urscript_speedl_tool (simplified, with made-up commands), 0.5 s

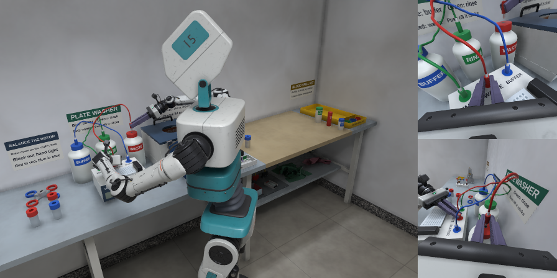R -464 598 1580, -85 41 -33, -36 0 93, 14. L -536 736 1389, -11 51 85, 99 1 12, 14. Base. Camera 857, -2 41 91, 100 4 0

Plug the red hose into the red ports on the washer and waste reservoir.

right: speedl(in_tool([-0.011, -0.001, 0.008, 0.00, 0.00, 0.00]), a=5)
right: rq_move(254)
left: speedl(in_tool([0.031, 0.001, -0.021, 0.00, 0.00, 0.00]), a=5)
left: rq_move(255)
set_base([0.000, 0.000, -0.002])
